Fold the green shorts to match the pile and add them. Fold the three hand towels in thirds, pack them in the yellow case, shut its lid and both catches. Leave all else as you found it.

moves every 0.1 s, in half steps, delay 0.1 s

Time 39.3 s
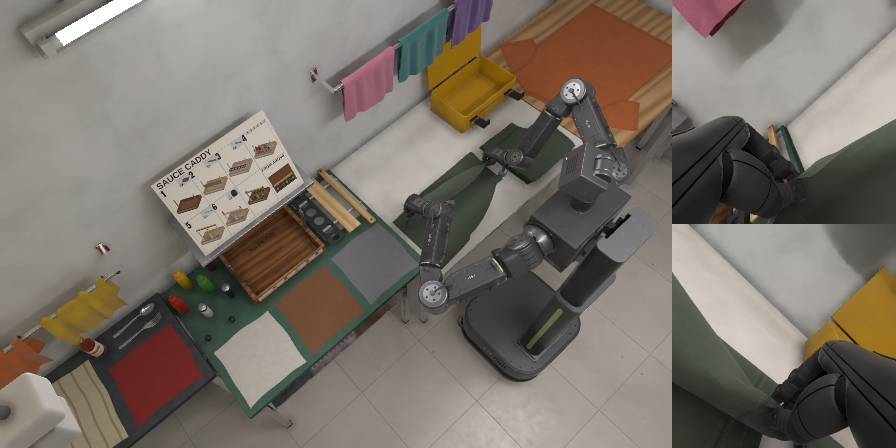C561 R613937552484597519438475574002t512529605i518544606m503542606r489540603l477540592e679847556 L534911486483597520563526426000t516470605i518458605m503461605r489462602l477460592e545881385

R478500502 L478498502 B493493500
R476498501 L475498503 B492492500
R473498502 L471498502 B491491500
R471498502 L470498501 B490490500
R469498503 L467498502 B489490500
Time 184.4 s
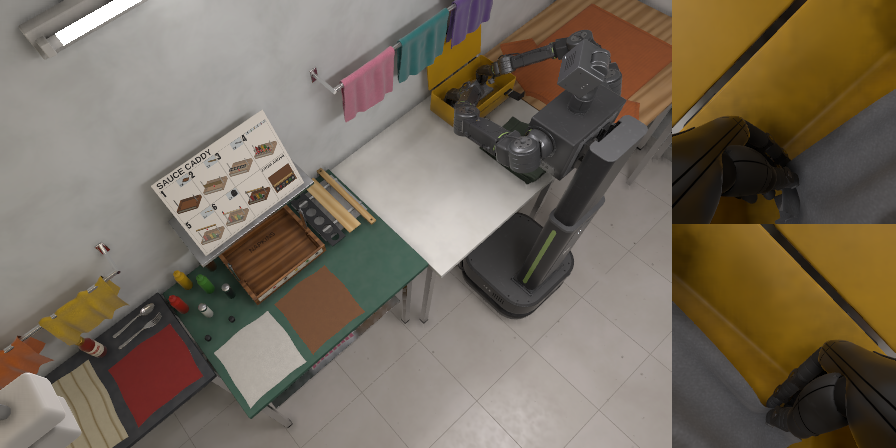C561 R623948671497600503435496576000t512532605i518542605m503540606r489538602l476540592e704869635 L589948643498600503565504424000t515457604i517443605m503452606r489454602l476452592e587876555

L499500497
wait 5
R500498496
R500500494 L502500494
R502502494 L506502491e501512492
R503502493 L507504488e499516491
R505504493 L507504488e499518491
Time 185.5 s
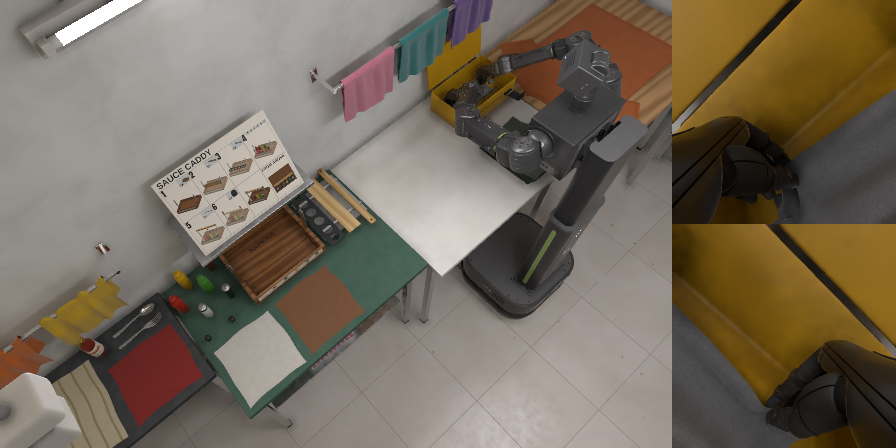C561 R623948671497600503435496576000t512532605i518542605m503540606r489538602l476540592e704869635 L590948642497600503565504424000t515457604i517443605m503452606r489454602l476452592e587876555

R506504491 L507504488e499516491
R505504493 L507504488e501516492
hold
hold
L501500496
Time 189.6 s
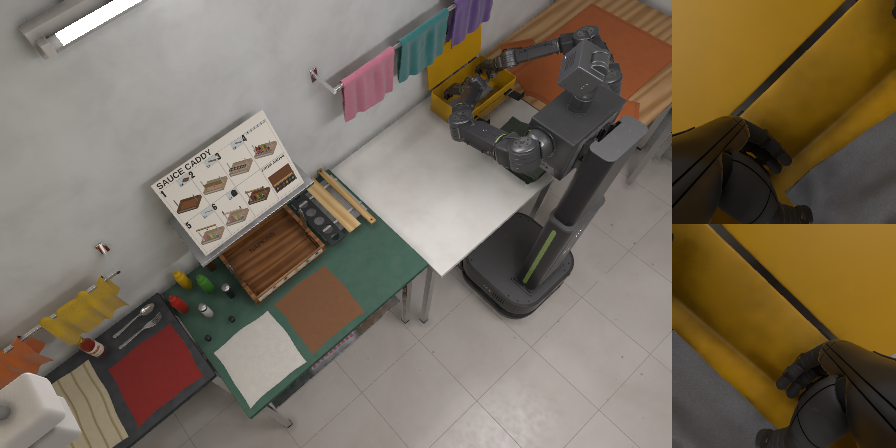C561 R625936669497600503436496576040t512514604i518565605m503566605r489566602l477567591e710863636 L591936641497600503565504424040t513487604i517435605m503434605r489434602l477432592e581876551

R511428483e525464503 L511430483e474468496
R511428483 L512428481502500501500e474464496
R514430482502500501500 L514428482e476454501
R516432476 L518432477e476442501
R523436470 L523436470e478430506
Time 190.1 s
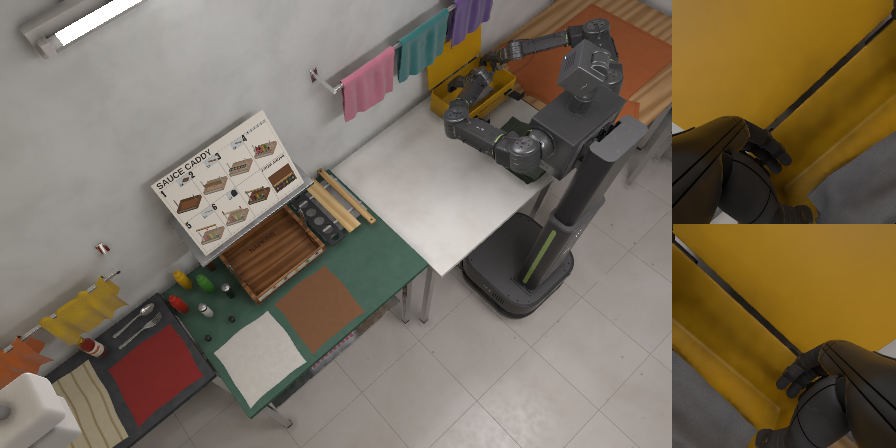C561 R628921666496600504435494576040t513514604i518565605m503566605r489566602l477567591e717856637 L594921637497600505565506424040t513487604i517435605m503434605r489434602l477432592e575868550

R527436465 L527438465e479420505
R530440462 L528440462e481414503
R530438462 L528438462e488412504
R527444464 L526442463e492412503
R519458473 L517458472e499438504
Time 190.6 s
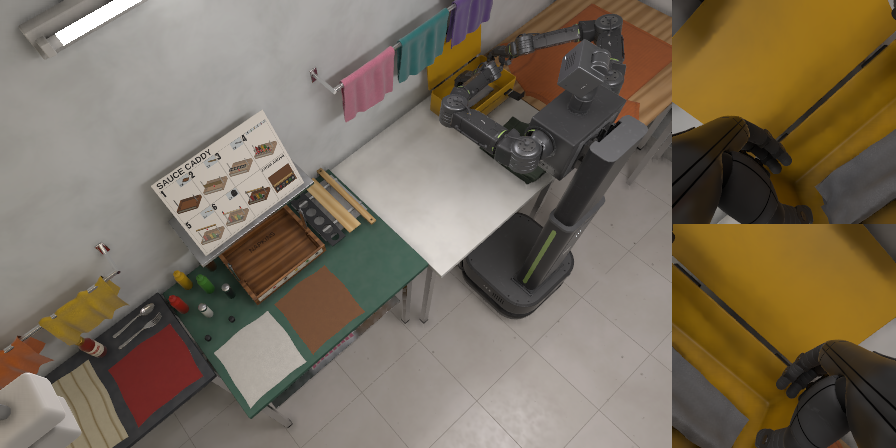C561 R633909659496600505435494576040t513514604i518565605m503566605r489566602l477567591e725851635 L600909631497600505565506424040t513487604i517435605m503434605r489434602l477432592e571851550

L508478484e503464503
hold
R499498497
hold
hold
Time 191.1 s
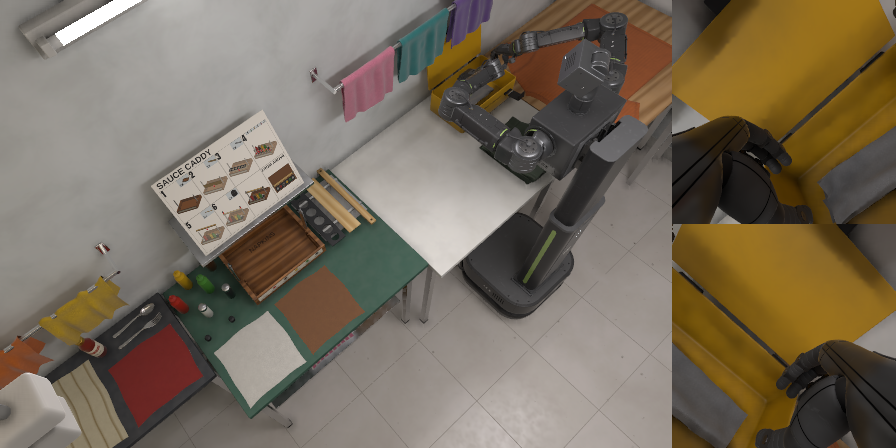C561 R635906658496600504435494576040t513514604i518565605m503566605r489566602l477567591e727850635 L601906629497600504565505424040t513487604i517435605m503434605r489434602l477432592e571846550

B498502500
B491507500
B481514500
B470521500
B462527501
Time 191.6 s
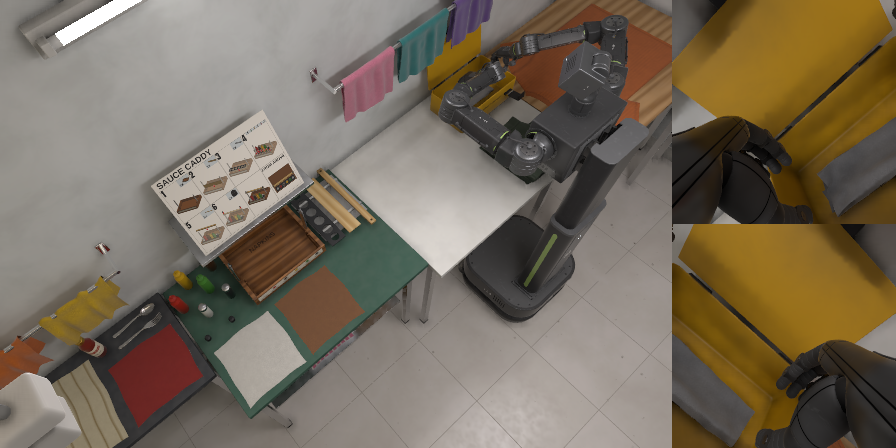C561 R635907650496600504435495576040t513514604i518565605m503566605r489566602l477567591e727850626 L601907621497600504565505424040t513487604i517435605m503434605r489434602l477432592e572846541

B455533501
B450537501
B446539500
B446539500
B447538500
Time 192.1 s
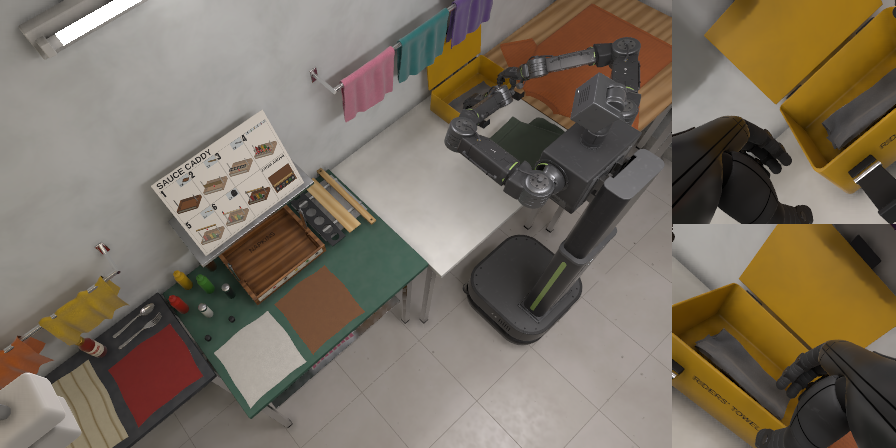C561 R638906617496600504435494576040t513514604i518565605m503566605r489566602l477567591e730850594 L604906588497600504565505424040t513487604i517435605m503434605r489434602l477432592e575846509

B451536501
B456532501
B464527501
B472520500
B482513500
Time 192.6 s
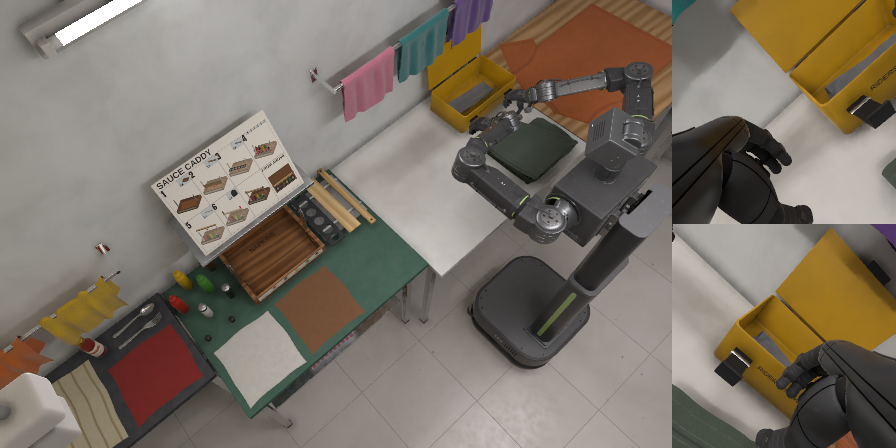C561 R639906591496600505435494575040t513514604i518565605m503566605r489566602l477567591e731850571 L606906562497600505565506425040t513487604i517435605m503434605r489434602l477432592e577846486

hold
B499503500
B500506500
B500512500
B499517500
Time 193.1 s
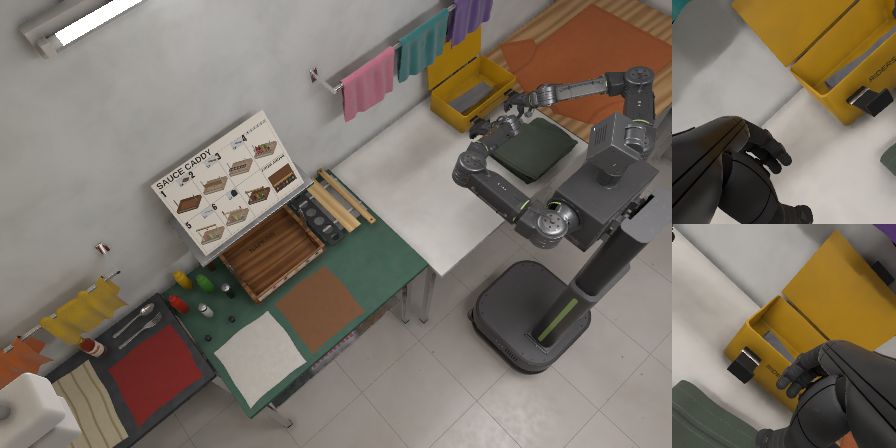C561 R638907588496600504435495576040t513514604i518565605m503566605r489566602l477567591e730850564 L605907559497600504565505425040t513487604i517435605m503434605r489434602l477432592e575846479

B499523500
B498528500
B498532500
B498536500
B499541500
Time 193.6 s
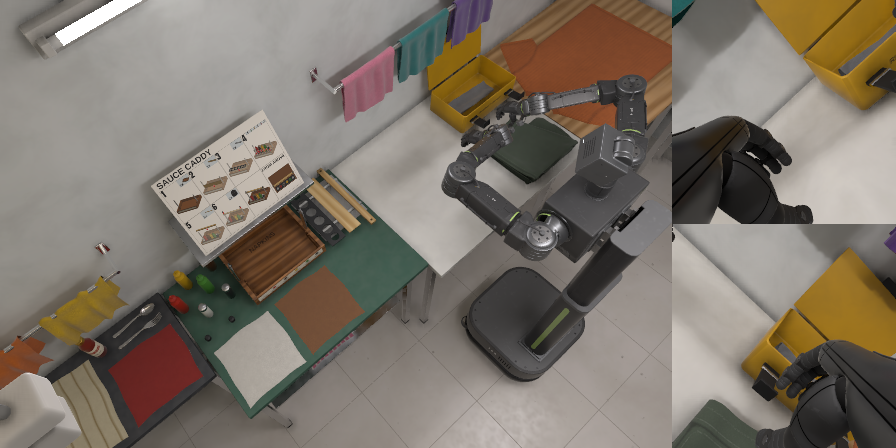C561 R629906578496600504435494575040t513514604i518565605m503566605r489566602l477567591e722850556 L595906549497600504565505425040t513487604i517435605m503434605r489434602l477432592e567846471

B498545500
B497549500
B497553500
B497557500
B497561500
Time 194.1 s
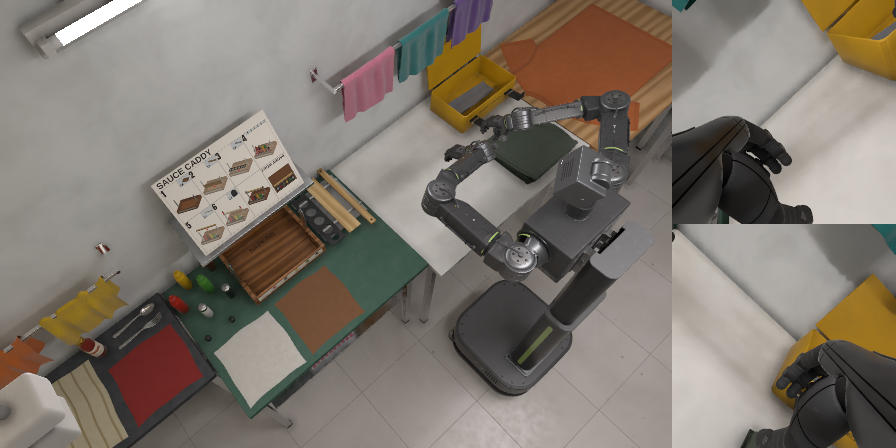C561 R608906558496600504435494576040t513514604i518565605m503566605r489566602l477567591e700850535 L575906529497600504565505425040t513487604i517435605m503434605r489434602l477432592e545846450

B497564500
B497566499
B497569499
L501498496 B496571500
B496573500
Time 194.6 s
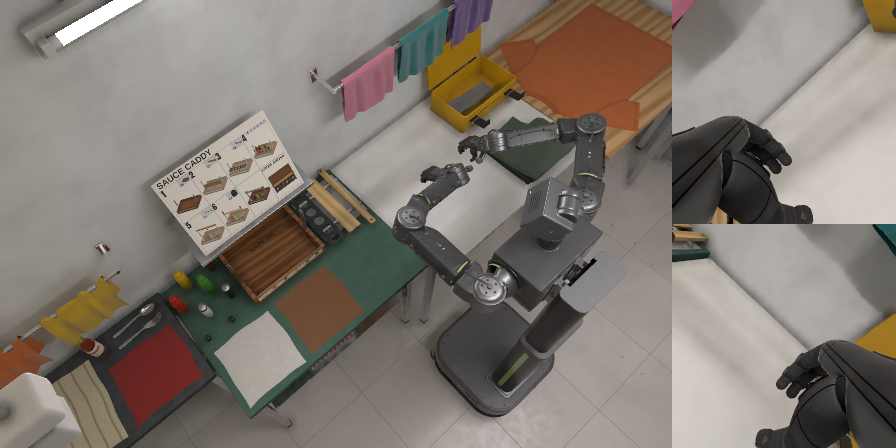C561 R583906534496600504435494576040t513514604i518565605m503566605r489566602l477567591e675850511 L549906505497600504565505424040t513487604i517435605m503434605r489434602l477432592e520846426

B496575500
B496576500
B496577500
B496578500
B496578500
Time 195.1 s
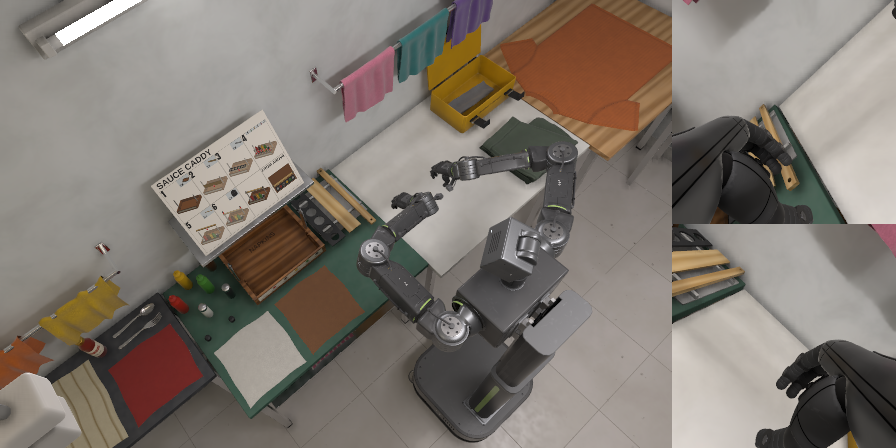C561 R554906506496600504435494576040t513514604i518565605m503566605r489566602l477567591e646850483 L520906477497600504565505424040t513487604i517435605m503434605r489434602l477432592e491846398

B496578500
B496577500
B496577500
B496576500
B497574500
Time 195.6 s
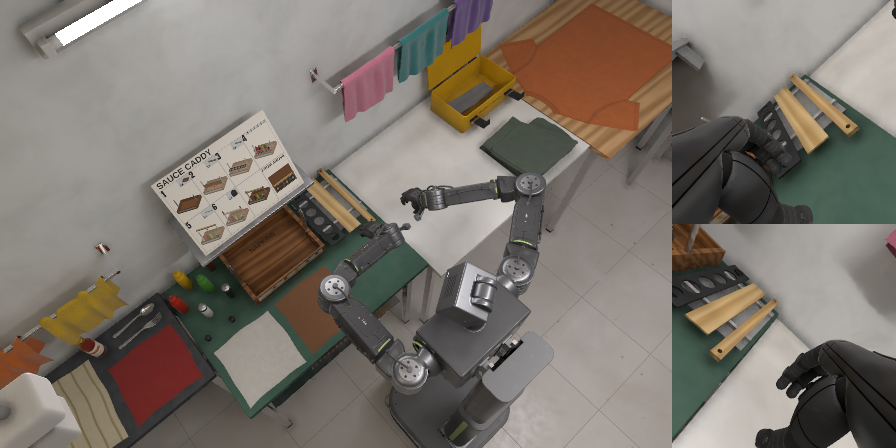C561 R525906478496600504435494576040t513514604i518565605m503566605r489566602l477567591e617850455 L491906449497600504565505424040t513487604i517435605m503434605r489434602l477432592e462846370

B497572500
B497570500
B496568499
B496565499
B497562500
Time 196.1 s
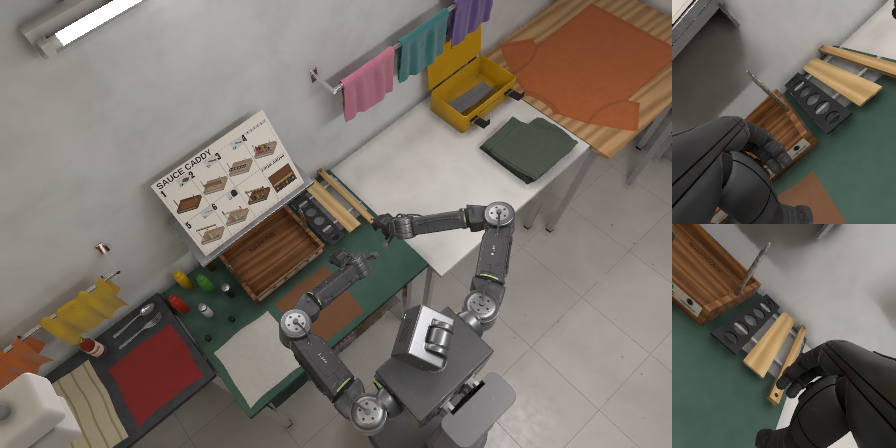C561 R499906453496600504435494576040t513514604i518565605m503566605r489566602l477567591e591850430 L465906424497600504565505424040t513487604i517435605m503434605r489434602l477432592e436846345

B497559500
B497556500
B497552500
B498548500
B498544500
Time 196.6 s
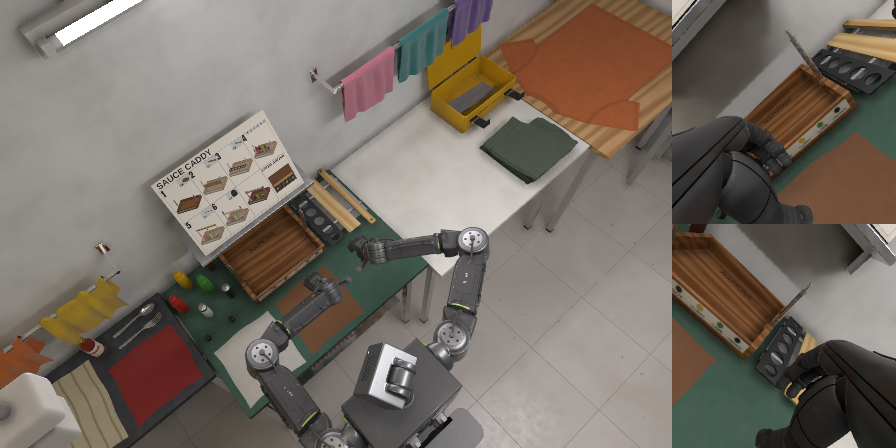C561 R480906435497600504435494576040t513514604i518565605m503566605r489566602l477567591e574850413 L446906406497600504565505424040t513487604i517435605m503434605r489434602l477432592e419846329

B498539500
B498534500
B499530500
B499526500
B499520500
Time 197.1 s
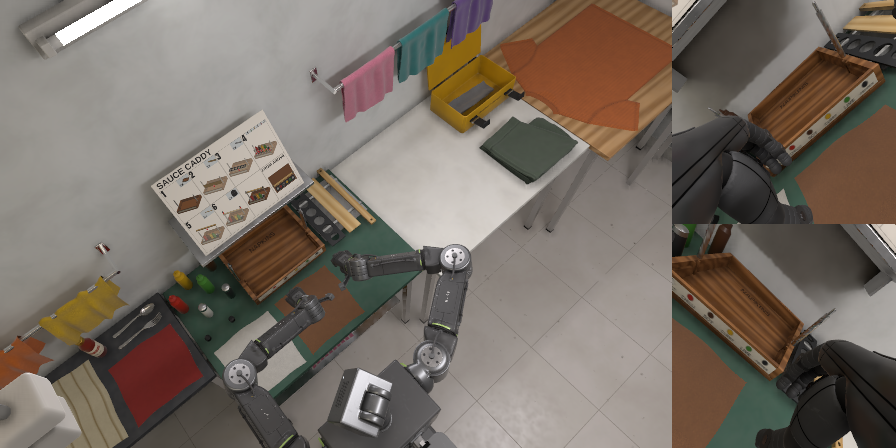C561 R465906421496600504435494576040t513514604i518565605m503566605r489566602l477567591e557850398 L431906392497600504565505424040t513487604i517435605m503434605r489434602l477432592e402846314

B499515500
B499510500
hold
hold
hold
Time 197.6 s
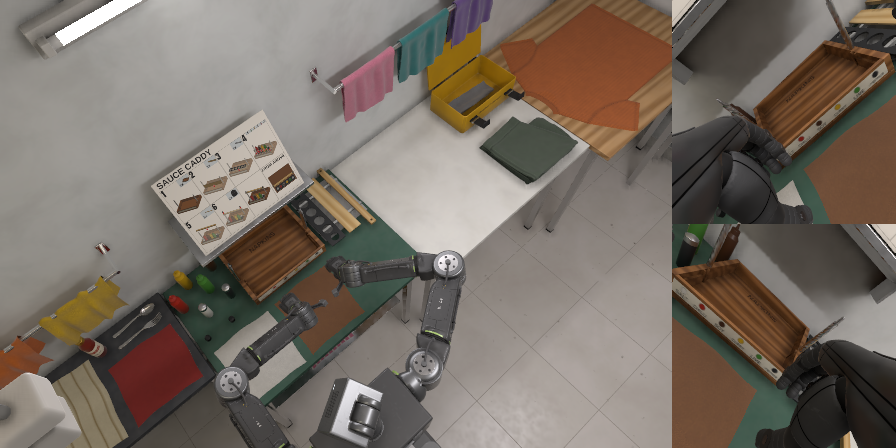C561 R462906418496600504435494576040t513514604i518565605m503566605r489566602l477567591e554850395 L428906389497600504565505424040t513487604i517435605m503434605r489434602l477432592e399846310

hold
hold
hold
R487530506498500499500t500496500i500503500m500503500r500503500l500503500 L487530506498500499500t500504500i500496500m500496500r500496500l500496500e506508507
R476564516497500497500t500493500i500506500m500507500r500506500l501504501 L476564518497500497500t500507500i500493500m500494500r500493500l500494500
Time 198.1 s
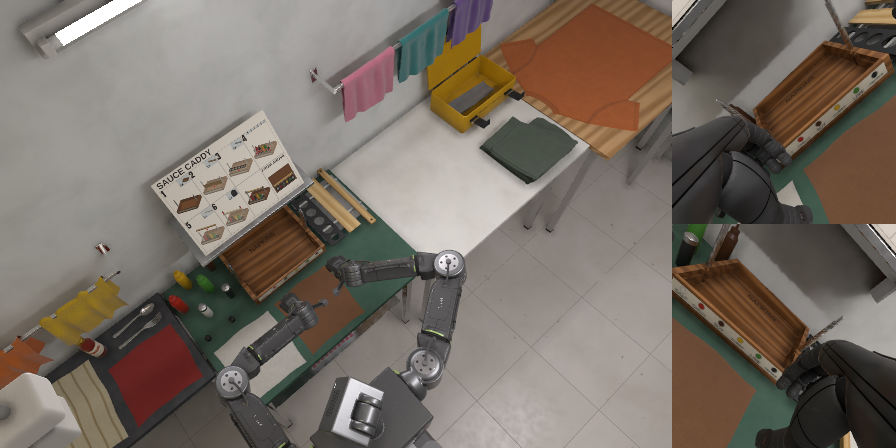C561 R462907418496600504435495576041t512513604i518566605m503566605r489567602l477568592e554850395 L428907389497600504565505424041t513488604i517434605m503433605r489433602l477431592e399846311

R469590524495500496500i500506500m500506500 L466590527495500496500t500506500
R464598526l501502500 L460598531
R464598526497500497500l500503499 L460600529497500497500e523558511
R465596523497500497500 L462598526497500497500l500499499
R474590518e445536502 L473590519
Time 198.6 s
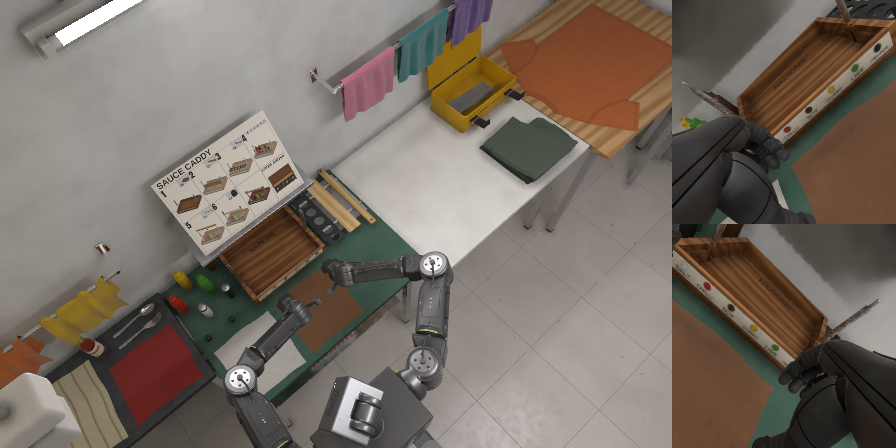C561 R455925423499600501435499576053t512507604i518572605m503572605r489572602l477573592e545857397 L421925395499600501565501424052t513493604i517428605m503428605r489427602l477426592e402855312

R482582512 L481582514l500499500
R490576509 L490576509
R493572508 L491572505
R494558504 L497560503l500501500e528552500
R497546501 L498546499l500499500e522546498
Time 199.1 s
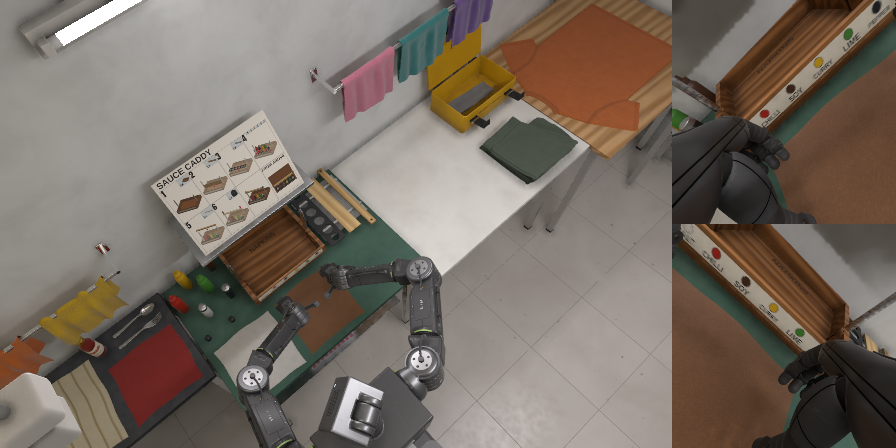C561 R452942426500600500435500576053t512507604i518572605m503572605r489572602l477574591e536864396 L418942398500600500565499424053t513494604i517428605m503428605r489427602l477425592e408866314

R499536497 L499536497l499500500e519540497
R500530496 L500530496e516534498
R500520496 L499520497l500501500e512524496
hold
L499502497
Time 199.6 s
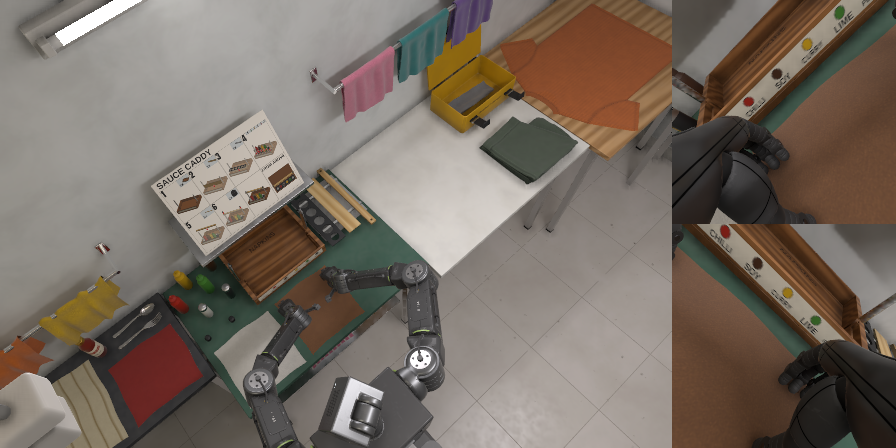C561 R452949426500600500435500576053t512507604i518572605m503572605r489572602l477574591e533869395 L417949398500600500565500424053t513494604i517428605m503429605r489427602l477426592e412874314

R501500498
Lm500499501
hold
Rt500506500i500495500m500495500r500495500l500494500 Lt500494500i500505500m500505500r500505500l500505500
Lm500505500
Ri500495500r500495500l500494500 Li500505500r500505500l500505500
Rt500505500i500495500m500495500r500495500l500494500 Lt500495500i500505500m500505500r500505500l500505500
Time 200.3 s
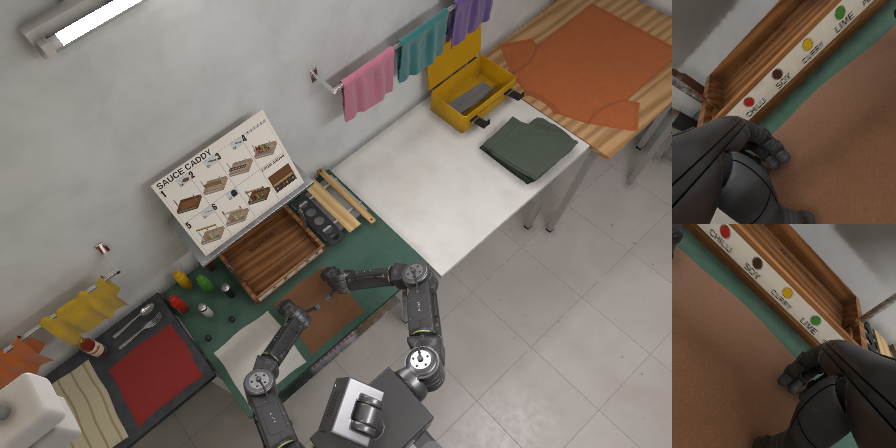C561 R452949426500600500435500576047t512509604i518568605m503569605r489568602l477569591e533869395 L417949398500600500565500424046t513490604i517432605m503430605r489432602l477431592e412874314

Rt500505500i500495500m500495500r500495500l500494500 Li500505500m500505500r500505500l500505500
Ri500495500m500495500r500495500l500494500 Lt500496500i500505500m500505500r500505500l500505500
Rt500505500i500495500m500495500r500495500l500495500 Lt500496500i500505500m500505500r500505500l500505500
Ri500495500m500495500r500495500l500495500 Lt500495500i500505500m500505500r500506500l500505500
Rt500505500i500495500m500496500r500495500l500495500 Li500505500m500505500r500506500l500505500
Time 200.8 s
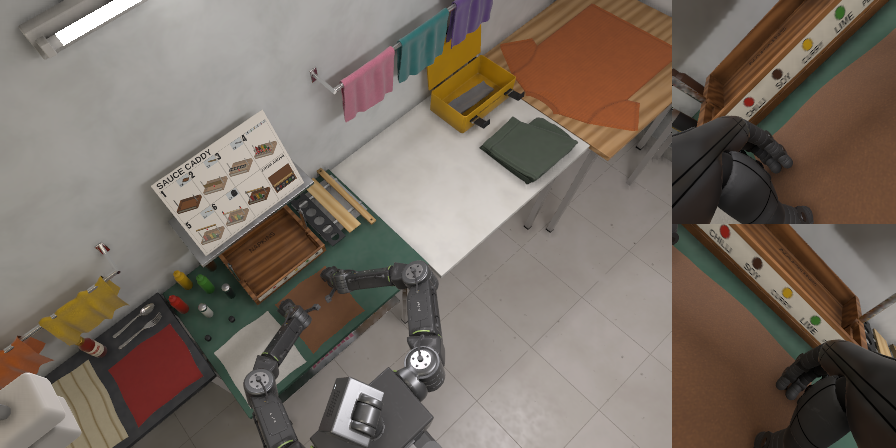C561 R452949426500600500435500576039t512512605i518565606m503562605r489560602l477560591e533869395 L417949398500600500565500424037t513487605i517439605m503434605r489439602l477439592e412874314

Rt500505500i500494500m500496500r500495500l500495500 Lt500495500i500505500m500505500r500506500l500505500
Rt500505500i500494500m500496500r500495500l500495500 Lt500495500i500505500m500505500r500506500l500505500
Rt500506500i500493500m500496501r500495500l500496500 Lt500495500i500505500m500505500r500506500l500505500
Rt500506500i500492499m500495500r500495500l500496500 Lt500494500i500505500m500501500r500506500l500505500
Rt500506500i500497499m500495500r500495500l500496500 Lt500494500i500505500r500506500l500505500
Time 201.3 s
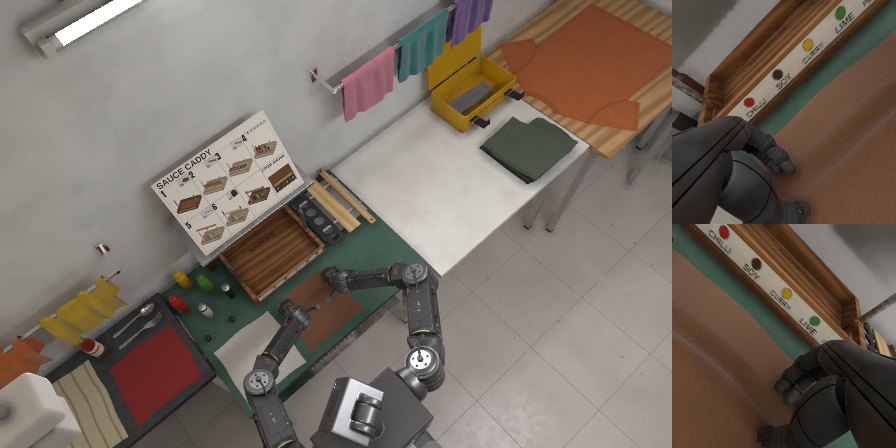C561 R452949427500600500435499576030t513517605i518562606m503556605r489553602l477553591e533869395 L417949399500600500565500424029t513482605i517446605m503436606r489448603l476446592e412874314

Rt500507500m500494500r500495500l500496500 Lt500494500i500505500r500506500l500506500
Rt500507500m500495500r500495500l500496500 Lt500493500i500505500r500506500l501506500
Rt500508499m500495500r500495500l500496500 Lt500492500i500505500r500506499l501506500
Rt500507499m500494500r500495500l500495500 Lt500491499i500506500r500506499l500506500
Rt500504499m500495500r500495500l500495500 Lt500496499i500506500r500505500l500506500
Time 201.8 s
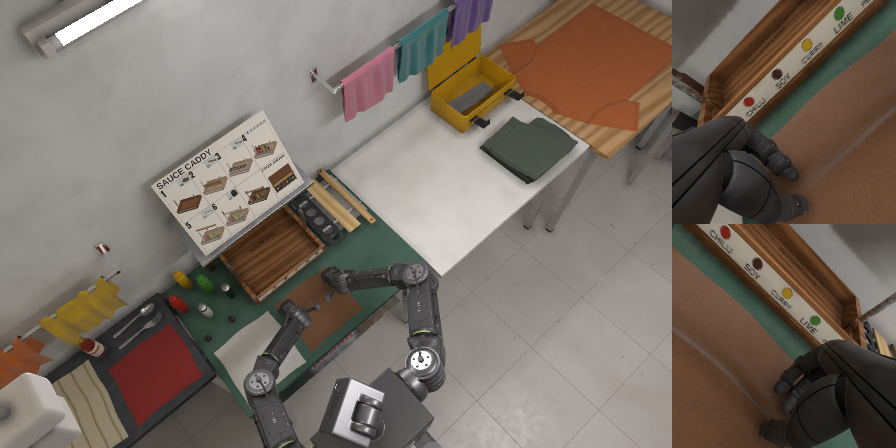C561 R452949426500600500435500576019t512522605i518560605m503547606r489545602l477546592e533869395 L418948398500600500565500424020t512478606i517454606m503436606r489458602l477455592e412874314

Rm500494500r500494500l500495500 Li500506499
Rm500494499l500496500 Lt501491498i500502499m500501499r500492500l500497500
Rt500505499m500498499r500501500l500499500 Lt501486497i500503499m500503499l500492500
Rt501510498i500497500r501506500l500506500 Lt501482495i500503498m500503499
Rt501514497i500495499m500499499 Lt501484496i500503499m500503500r500498500
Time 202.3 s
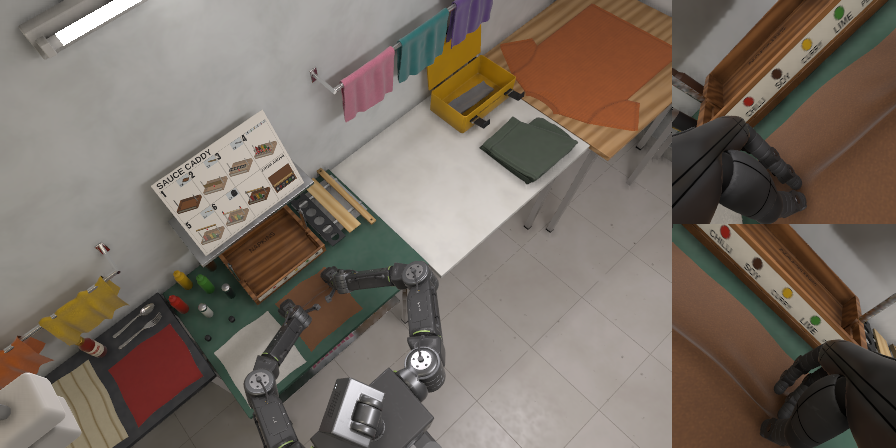C561 R452949426500600500435500576015t512523605i518559605m503540605r489540602l477541592e533869395 L418949398500600500565500424008t513471604i517462604m503438605r489454602l476454592e412874314

Rt501515496i500493499 Lt501487496m500503500r500501500l500499500
Rt501512496m500497499r500501500l500501500 Li499504498m500503500l500501500
Ri500497499r500499500l500499500 Lt502489497r500502500
Rt500506498i500498499 Li499506498
Rm501497499 Lt503490497
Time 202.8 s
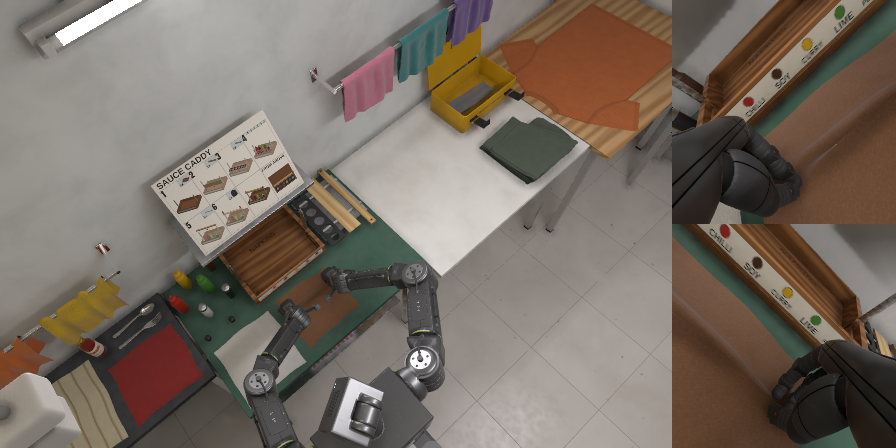C561 R452949426500600500435500576000t514536602i518552604m503540605r490544602l477546592e533869395 L418949398500600500565500424002t511465604i517460605m503442605r489455602l476453592e412874314

Lm500501500l501501500
Rl500499500 Li499508497m500501500
Lr500501500
Lt503490496m500501500l500501500
hold
hold
hold
Lt504491497
hold
hold
hold
Lm500501500
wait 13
R500494496 L501494496
R501488496 L501490496
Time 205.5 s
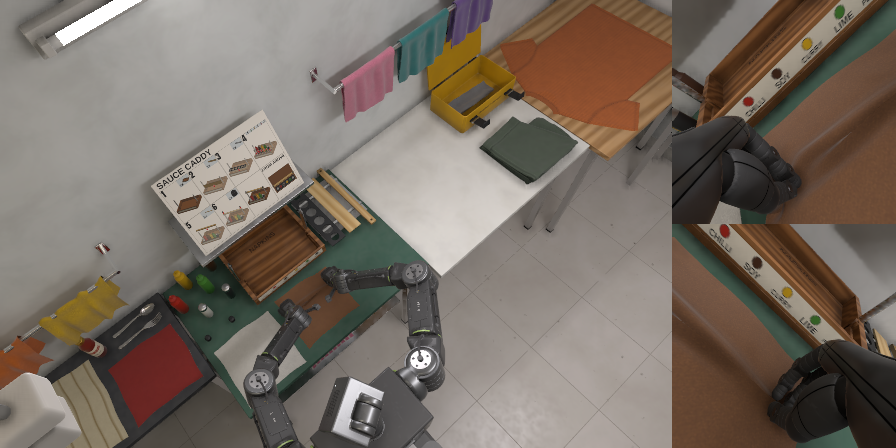C561 R452949426500600500435500576000t515537602i518552604m504540605r490544602l476545592e533869395 L417949398500600500565500424000t510463603i517460605m503443604r489456602l477455592e412874314

R501484496 L501484496e494504493
R501482496 L501480496r500501500e493504491
R500480496i500499500 L502480494e492504493
R500478496 L502480494
R502474494r500499500 L502474494l500501500
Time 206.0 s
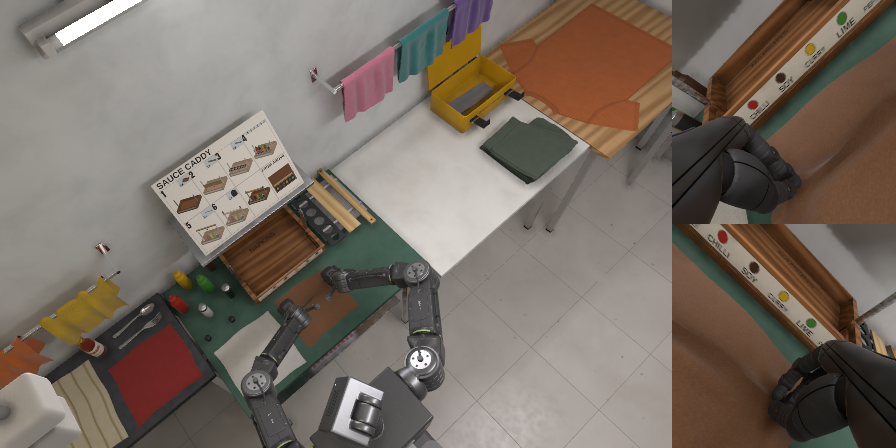C561 R452946426500600500435500576000t515538601i518551603m504540605r490544602l476545592e534868396 L418946398500600500565500424000t510463603i517460605m503444604r489457602l477455592e410874313

R506468491 L503466493
R506462491 L504462491t503499502i501502500m500503501r500505500l500505500
R506458491 L506460490t503500502i501498501r500501500l500501500
R506458491e507476505 L506458491t503499500m500504500
R506460491 L504460491m500505500
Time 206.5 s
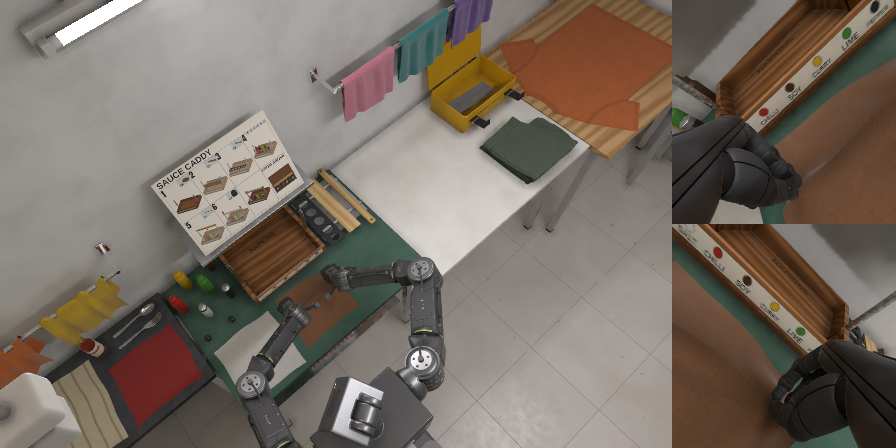C561 R453939425500600500435499576000t515538601i518551604m504540605r490543602l476545592e537864396 L419939397500600500565500424000t510465605i518459605m503447605r489459602l477457592e406871311

R503472493 L503470493m500505500
Lt502499500m500505500
Lm500505500
Lm500505500
Li499501500m500503500
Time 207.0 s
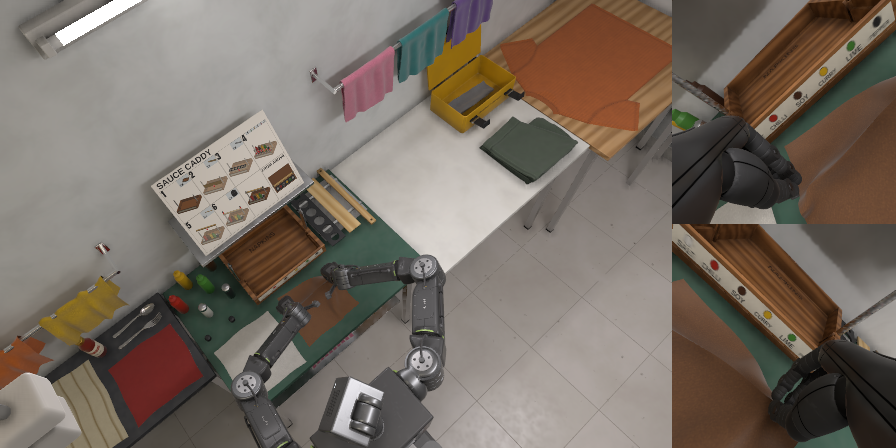C561 R454935425500600500435500576000t515538601i518551603m504540605r490543602l476545592e538862397 L419935396500600500565500424000t511464605i518457606m503453605r489458602l477456592e405869311

Lt502495498i499503499m500500499
Lt502496499
Lt502495499
Lt502495499
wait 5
Lt502496498i500503499m500501500
hold
hold
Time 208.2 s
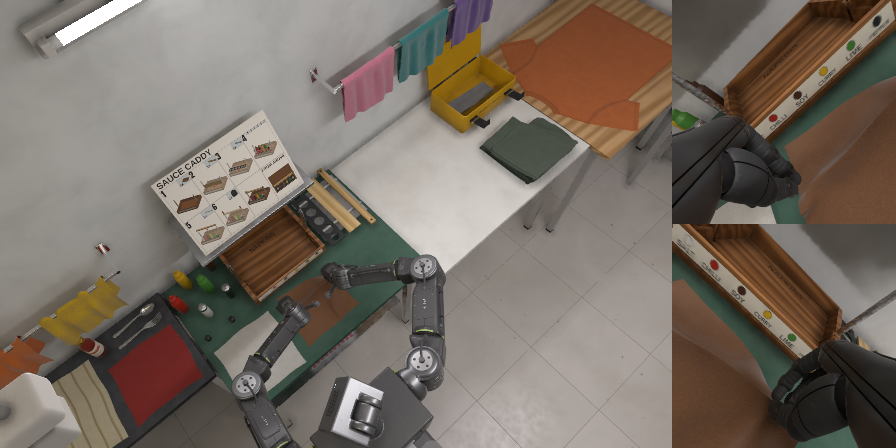C561 R454935425500600500435500576000t515538601i518551603m504540605r490543602l476545592e538862397 L419935396500600500565500424000t511463604i518458606m503454605r489458602l477456592e405869311

hold
L500502500t502497499i500501500r500499500l500499500
L499506502t501507501i501493502m500493501r500491501l499493501
L500510506t501521501i502479502m500485501r499479501l499480501
L500510506t501527500i501476500m500477500r500476500l500477500
L500510506t501522499i499479498r501484499
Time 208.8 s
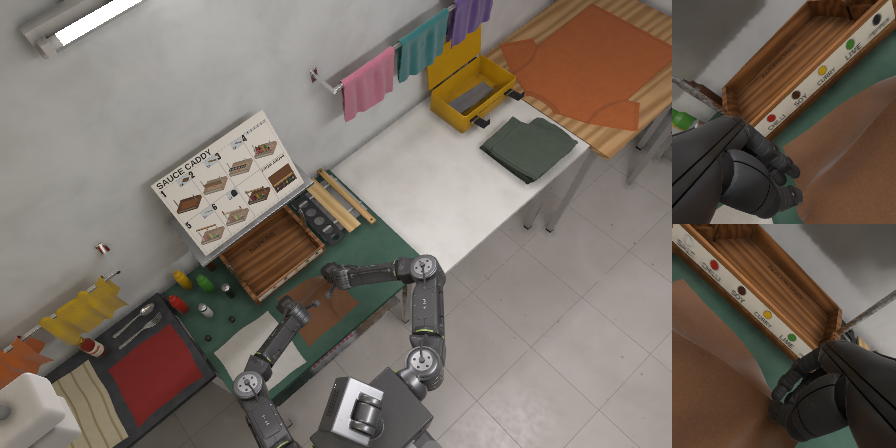C561 R454935425500600500435500576000t515538601i518551603m504540605r490543602l476545592e538862397 L419936397500600500565500424027t512480605i519441609m503440606r488440603l476439593e406870312

L500510506r501490499l501490498
L500510506t501504500i499495498l501495499
L500510506
L500510506
L500512504
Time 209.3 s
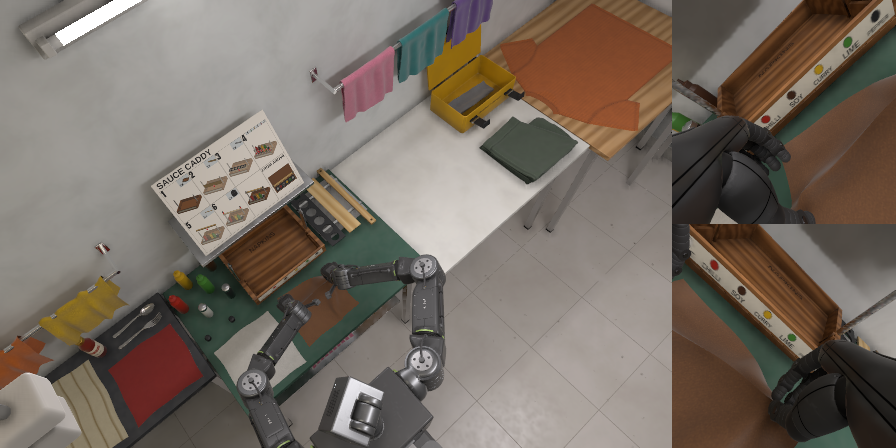C561 R454935425500600500435500576000t515538601i518551603m504540605r490543602l476545592e538862397 L419939399500600500565500424048t513491604i518431605m503430605r489430602l477429592e408871313

L499514504
L499516502
L499516502e516522502
L501518503e519524501
L502518501e520528499
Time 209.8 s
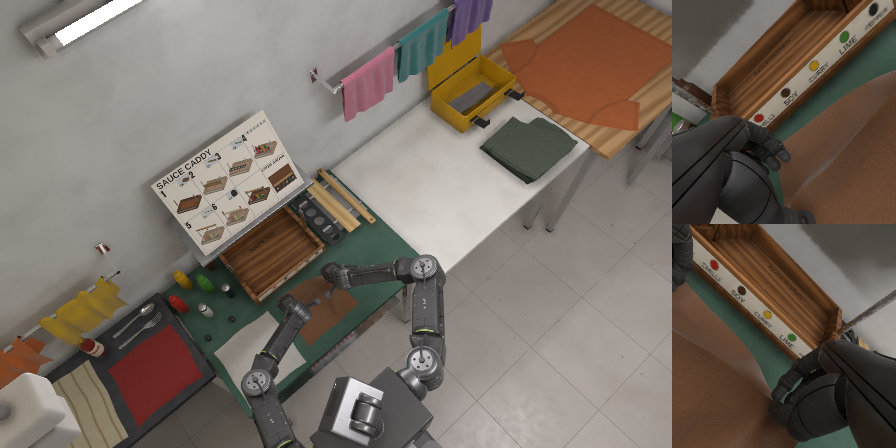C561 R454935425500600500435500576000t515538601i518551603m504540605r490543602l476545592e538862397 L419943401500600500565500424048t513491605i518431605m503430605r489430602l477428592e412874314

L500518500e518524498
L501518498e516524498
L501516498e515520500
L501516498e515516500
L499514497
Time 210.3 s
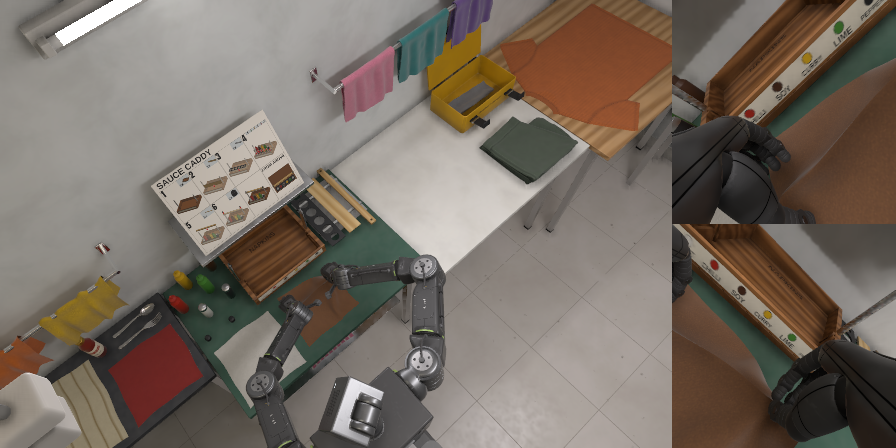C561 R454935425500600500435500576000t515538601i518551603m504540605r490543602l476545592e538862397 L419946401500600500565500424048t513491605i518431605m503430605r489430602l477428592e414879313

L499514497
L500514496
hold
hold
hold
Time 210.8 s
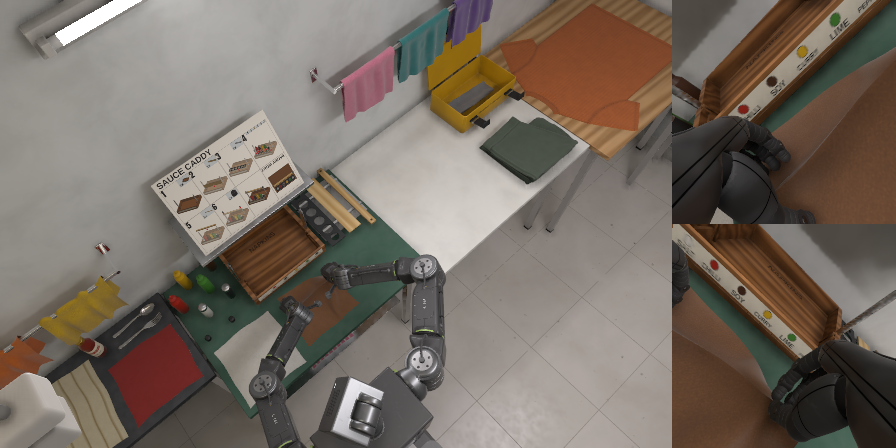C561 R454935425500600500435500576000t515538601i518551603m504540605r490543602l476545592e538862397 L419949401500600500565500424048t513491605i518431605m503430605r489430602l477428592e416880313

hold
Lt500494500i500505500m500505500r500505500l500505500
hold
Li500505500r500505500l500504500
Lt500495500i500505500m500505500r500505500l500504500
L499502497t500495500i500505500m500505500r500505500l500504500
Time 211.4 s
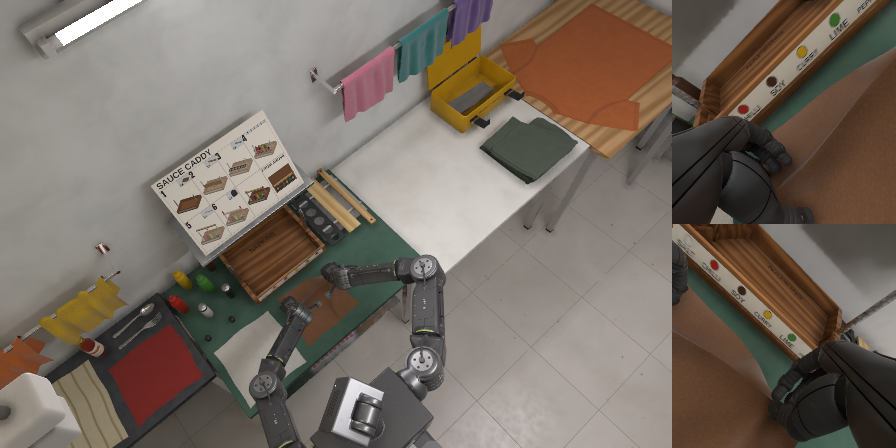C561 R454935425500600500435500576000t515538601i518551603m504540605r490543602l476545592e538862397 L419949401500600500565500424040t513488605i518437605m503433605r489436602l477434592e416880313

Li500505500m500505500r500505500l500504500
Lt500495500i500505500m500505500r500505500l500504500
Lt500494500i500504500m500505500r500505500l500505500
Li500504500m500505500r500505500l500505500
Lt500493499i500505500m500506500r500505500l500505500
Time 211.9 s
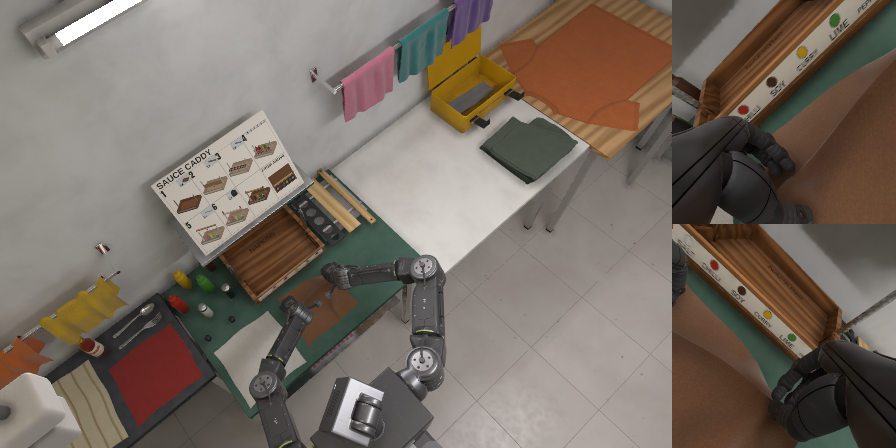C561 R454935425500600500435500576000t515538601i518551603m504540605r490543602l476545592e538862397 L419949401500600500565500424033t512486605i518444605m503437606r489444602l477442592e416880313

Lt500493499r500505500l500505500
Lt500493499i500505500m500501499r500505500l500505500
Lt500495500i500505500r500505500l500506500
Lt500496500i500505500r500505500l500506500
Lt500496500r500505500l500506500
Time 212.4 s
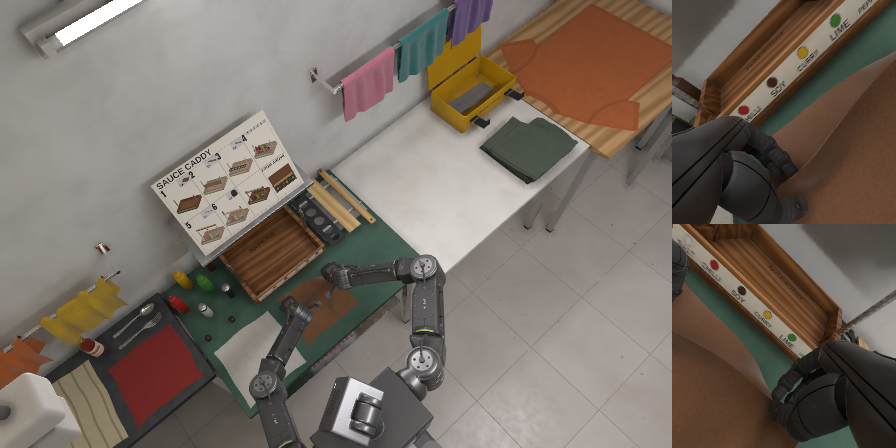C561 R454935425500600500435500576000t515538601i518551603m504540605r490543602l476545592e538862397 L419949401500600500565501424022t512478604i518448606m503438605r489451602l477449592e416880313

Lt500496500i500501499r500505500l500506500
Lt500496500r500506500l500506500
Lt500496500r500506500l501506500
Lt500495500r500505500
Lt500495500
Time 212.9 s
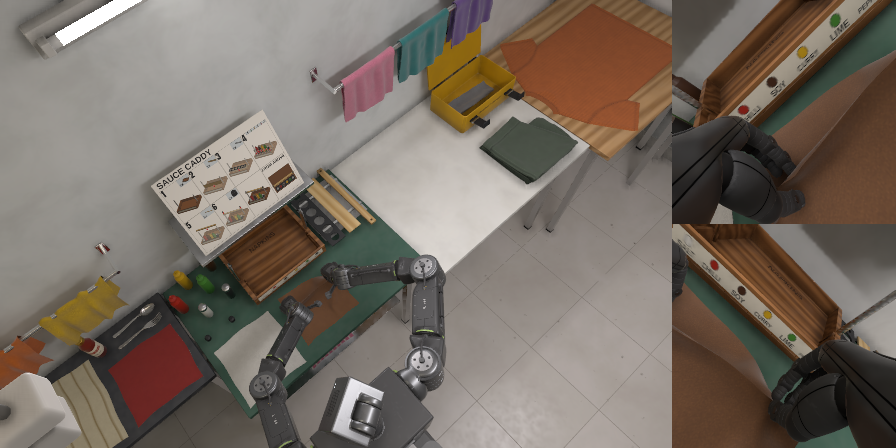C561 R454935425500600500435500576000t515538601i518551603m504540605r490543602l476545592e538862397 L419949401500600500565500424017t512473605i518449605m503438605r489460603l477459592e416880313

Lt500494500i499500500
Lt500494499
Lt501492499
Lt501494498i500501499r500489500l499494500
Lt502488496i500505499m500502500r500487500l500487500
Lt502483494i500507498m500504500r500490500l500489500
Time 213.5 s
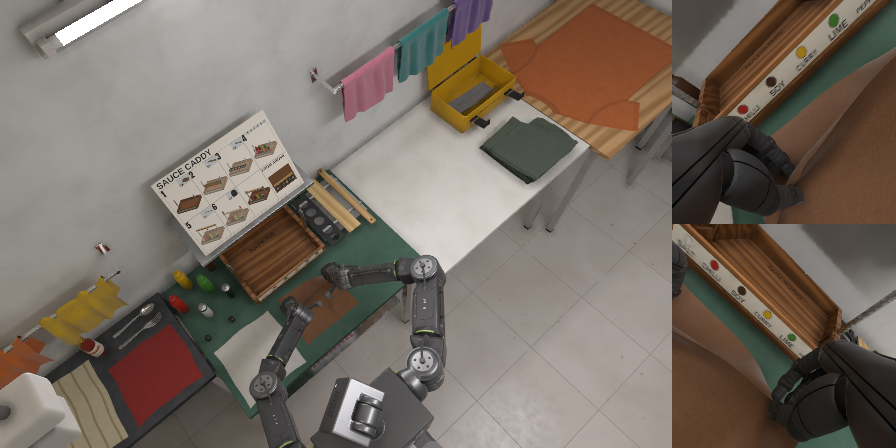C561 R454935424500600500435500576000t515538601i518551603m504540605r490543602l476545592e538862397 L419949401500600500565500424010t512468604i517450605m503438605r489453602l477454592e416880313

Lt502484494i500507498
hold
L500500496
hold
hold
hold
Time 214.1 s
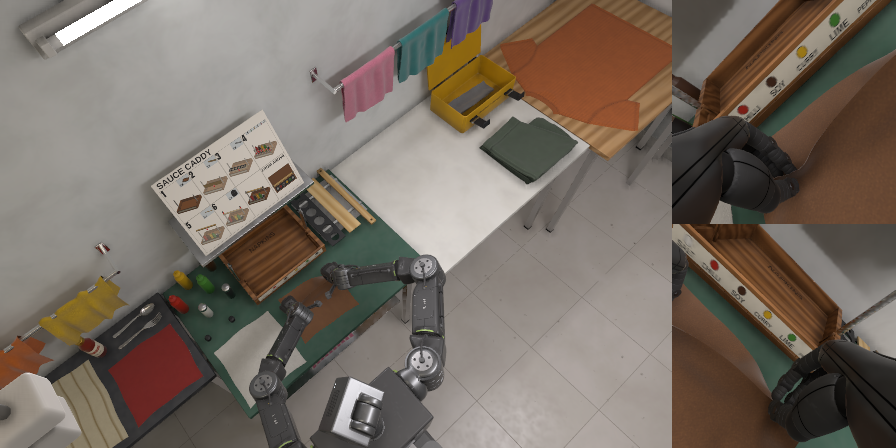C561 R454935425500600500435500576000t515538601i518551603m504540605r490543602l476545592e538862397 L419949401500600500565500424003t513462603i518451605m503441605r489449603l477448592e416880313

hold
hold
hold
hold
hold
hold
hold
hold
hold
hold
L500498496
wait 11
L500488494
R501496498 L502478490
R501494498 L502468490
L503466488m500501500
R499494497 L503466488
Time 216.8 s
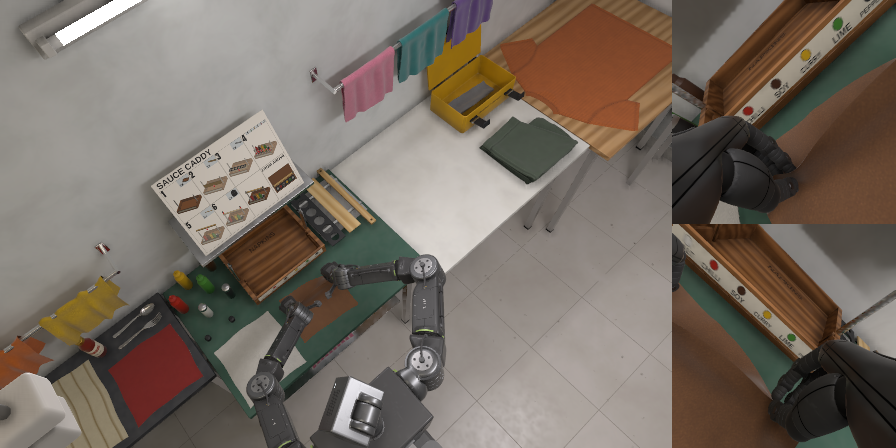C561 R454935425500600500435500576000t515538601i518551603m504540605r490543602l476545592e539861397 L419946401500600500565500424002t513461603i518450605m503442605r489449603l477448592e414879312

R499494497 L503464488
R499494497 L504464491r500501500l500501500
R501494496 L502464490
R501494496m500497499 L503466488
R501492496 L504464489
